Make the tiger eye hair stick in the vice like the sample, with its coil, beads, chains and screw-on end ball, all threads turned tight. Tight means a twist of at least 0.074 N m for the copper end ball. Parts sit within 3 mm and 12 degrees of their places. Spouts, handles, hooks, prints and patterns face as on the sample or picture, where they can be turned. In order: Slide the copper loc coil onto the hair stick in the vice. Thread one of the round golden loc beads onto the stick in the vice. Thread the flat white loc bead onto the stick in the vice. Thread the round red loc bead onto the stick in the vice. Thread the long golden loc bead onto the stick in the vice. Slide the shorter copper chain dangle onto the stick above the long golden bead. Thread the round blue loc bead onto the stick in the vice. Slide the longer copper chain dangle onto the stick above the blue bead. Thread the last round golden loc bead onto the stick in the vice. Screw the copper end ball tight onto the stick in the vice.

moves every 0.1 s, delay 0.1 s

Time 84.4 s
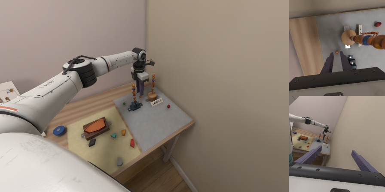C543 R597508238473534590589474537128e617558160 L493620387500600500556500417028e446547329 E528543

hold
L500506500
L500511500
L500515500
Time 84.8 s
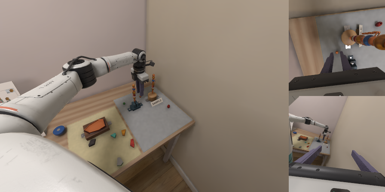C543 R597508238473534590589474537128e617558160 L493622387500600500556500417028e445547329 E528543

L500515500
L500512500
L500509500
hold
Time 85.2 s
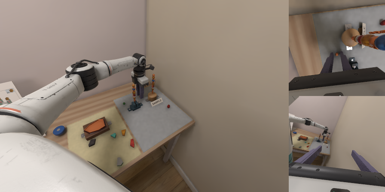C543 R597508238473534590589474537128e617558160 L493628387500600500556500417028e447550328 E528543

hold
L501500501500500500481
hold
hold
